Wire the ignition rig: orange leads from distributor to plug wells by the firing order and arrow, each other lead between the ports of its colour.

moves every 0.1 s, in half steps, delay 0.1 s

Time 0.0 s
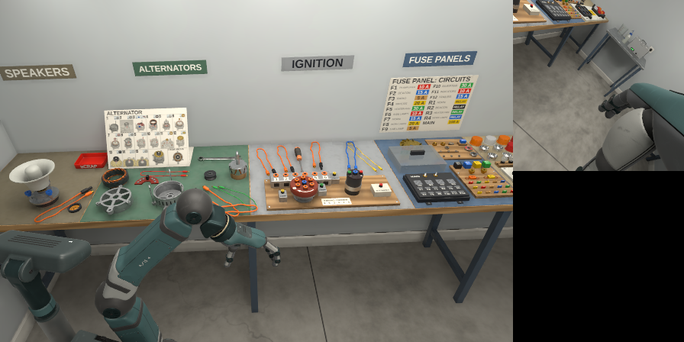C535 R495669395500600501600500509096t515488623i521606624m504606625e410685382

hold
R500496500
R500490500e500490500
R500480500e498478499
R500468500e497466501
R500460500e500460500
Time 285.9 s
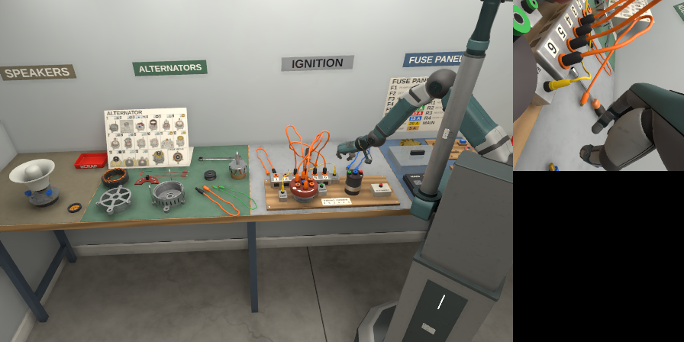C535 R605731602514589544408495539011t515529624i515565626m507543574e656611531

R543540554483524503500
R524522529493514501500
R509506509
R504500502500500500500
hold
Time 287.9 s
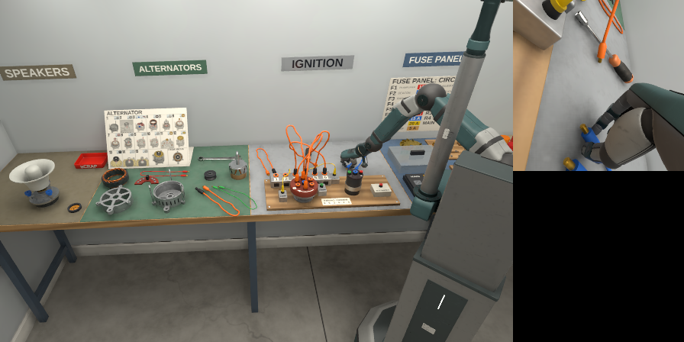C535 R614751614519594529417499555005t515533624i515562626m507543574e656628543

Rt500501500i500496499
Rt501505498i501494498m500500498
Rt501509497i501493497m500500497
hold
Rt501508498i501492498m500500497
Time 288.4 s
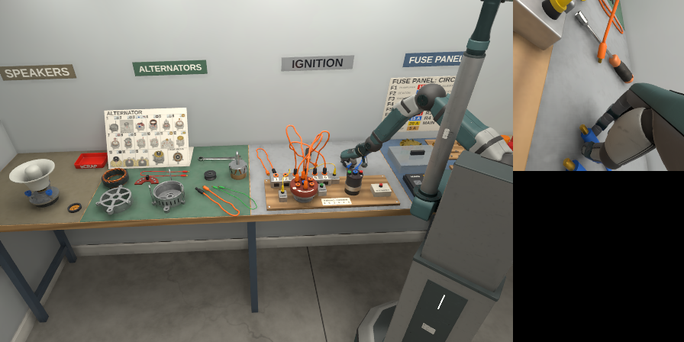C535 R613751614519594529417500555004t515533624i516560625m507544572e656628543

Rm500500497
Rm500500497
Rm500500497
R500496500497502501500
R499486502496504503500m500500497
R497478507490512506500t500507498i501493498m500500497
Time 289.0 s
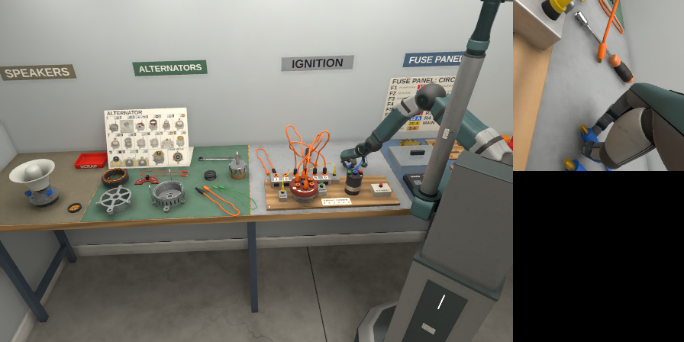C535 R613751614519594528417500556004t515533624i516559626m507544568e656628543

R492478512482526514500t500504499i500496499
R489484519476540522500m499500500
R489492523475548528500i501496499m500500501
R491498522476552531500t501504499m500500502
R494500522480552532500
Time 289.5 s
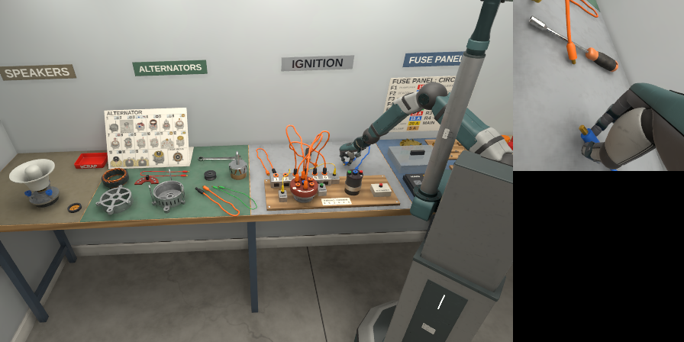C535 R611747617508599507437500577004t515533624i516560626m506544566e657627544

R498498523483552534500
R499500524487552536500
R500502522491550538500
R503502521494548539500
R506502520497544539500
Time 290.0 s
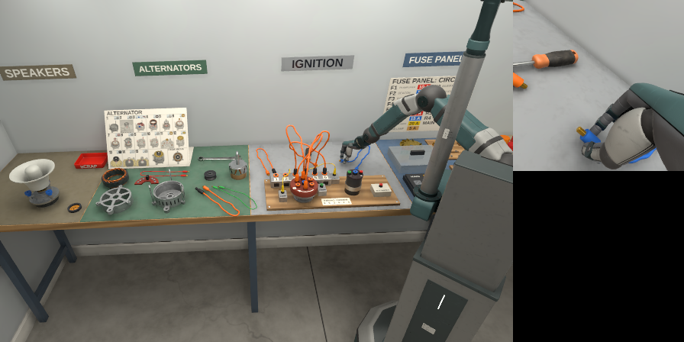C535 R608747623476597496481500598004t515533624i516560626m507544567e658631546

R507504519501540538500
R508504520503536539500
R508504520506532538500
R511510519509528537500
R513520520509526537500
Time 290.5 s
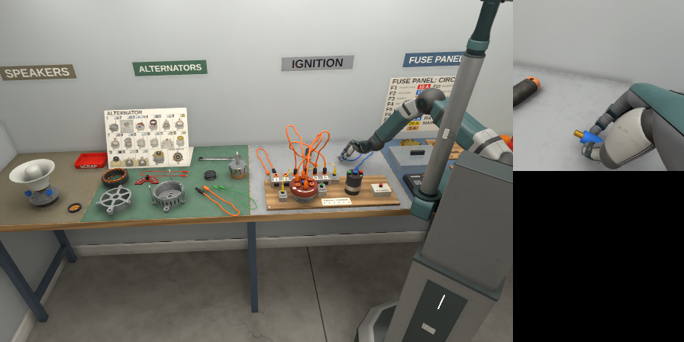C535 R608747629442581511518499598004t515533624i516560626m507544567e660635549

R511524514508518530500t502506499i500495498
R505522507505508513500i500494498
R502514501t502504499i500496499
hold
R503502499500500500500m500500501
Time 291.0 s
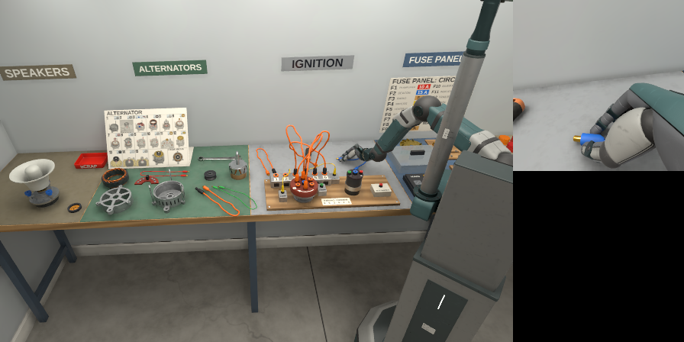C535 R609751632429567523531500595004t516533624i516560626m507544567e660643552

Rt500504499i501494498
Rt500505499i501493498m499500500
Rt500512496i502487495
Rt502522492i504477491m500500499
R501490498t503532485i506468484m500500498
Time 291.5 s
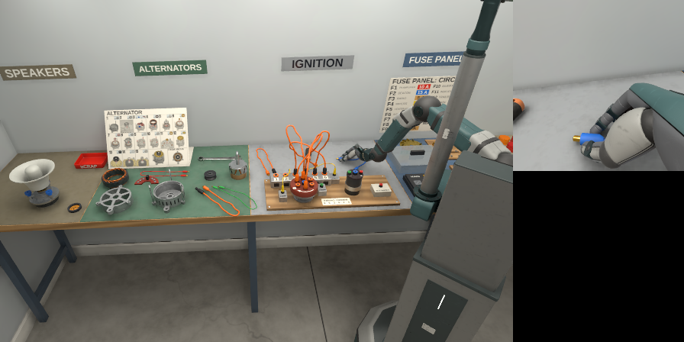C535 R610751632429567523531500595003t516534624i516560626m506544567e660643552

R500466496502498496500m500500497
R495448487508490488500t503529487i505471486
R492446470515478474500t503521492i504478491m500500497
R489448459522470464500t502514496i502485495
R486450455525466461500t502515495i503483494m500501498
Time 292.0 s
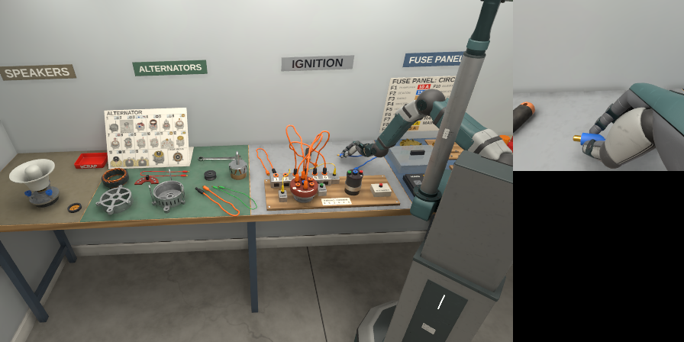C535 R609743629434572522522491597002t515535624i516559626m506544564e660634549

R484454455525466461500t503519493i504480492
R485456453525466461500t502516494i503483493
R484456450525466461500t502515495i502484494
R485458448525466461500i501485494
R489460446527466462500t502518494i503482493
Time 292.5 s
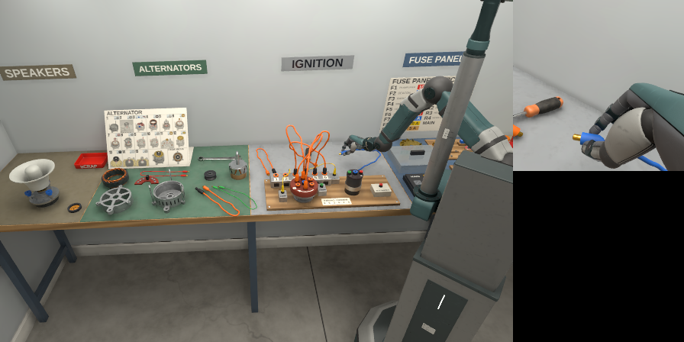C535 R607730616457587524483466592003t516534624i516559626m506545562e660619540

R488462441527466462500t502517494i503484494
R490464438526466464500t501517494
R491466436528466465500t501520493i503480492
R494466435530466466500t502523491i504477490
R494466435530466466500t502526489i505474488
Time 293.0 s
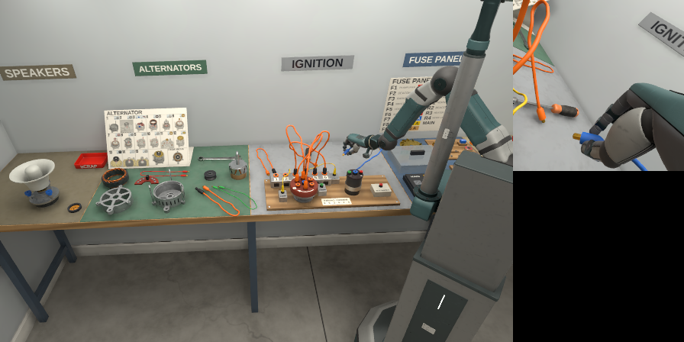C535 R605720601479590539442457569003t516534624i516559626m506545562e660607530

R496468436530466466500t503529487i506472486
R496470436530466466500t503532485i506469484
R496470434532466466500
R498472430534466467500
R501480425533466469500
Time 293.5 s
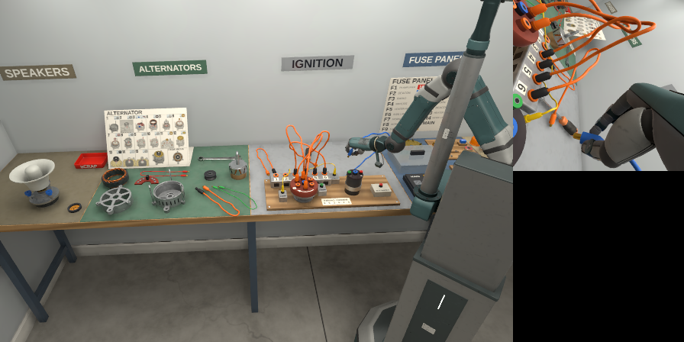C535 R605711584491579560412465533002t516535624i516558625m506545562e661597518

R507490417531468473500
R510506420524472478500
R508526437516480485500
R505528462508488493500t502528487i505471486
R501514485504496497500t501521492i504478491
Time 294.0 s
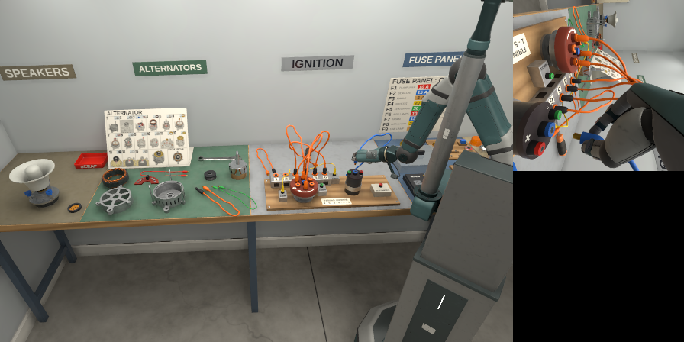C535 R607710564489564576402482500002t516535624i516558626m506545562e660594511

Rt500516495i502483494
R500500500500500500500t500514495i503485494
hold
R500500500
hold
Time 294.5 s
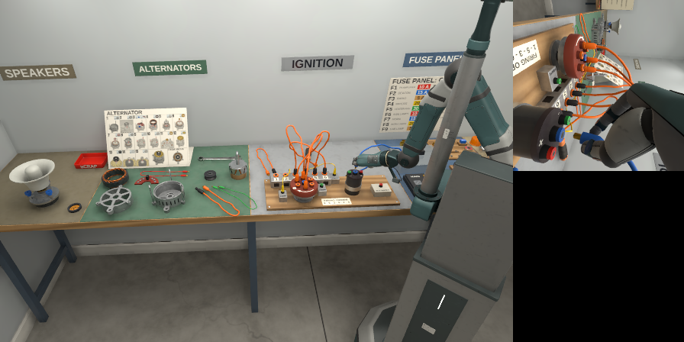C535 R607712563488562577401483498003t516534624i516559626m506545562e658595511

hold
hold
hold
hold
hold
